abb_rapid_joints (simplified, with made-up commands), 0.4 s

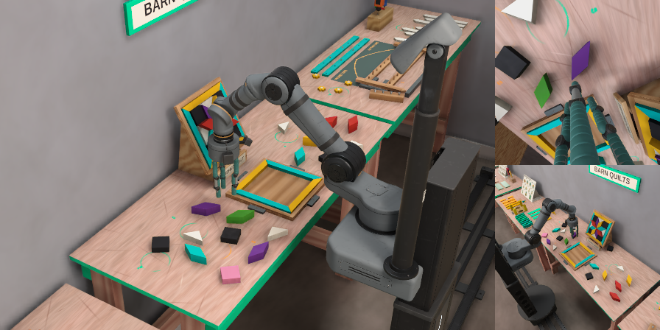R joints 16 -20 39 94 -15 55 -117, 610 -22 72, -1 -1 -100, 96 27 -1, 44. Torso joints 763. Base. Camera -412 1478 1377, 44 -71 -55, -85 -53 0
MoveAbsJ [16.4,-19.9,39.1,94.1,-15.1,55.1,-116.6], v10, fine, tool0;
g_MoveTo 43.9;
Set_torso [763.0];
Set_base [0.0,0.0,0.0];

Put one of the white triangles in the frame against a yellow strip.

MoveAbsJ [9.2,-24.6,39.1,94.2,-14.2,54.8,-113.7], v300, fine, tool0;
Set_base [0.0,-0.1,0.0];
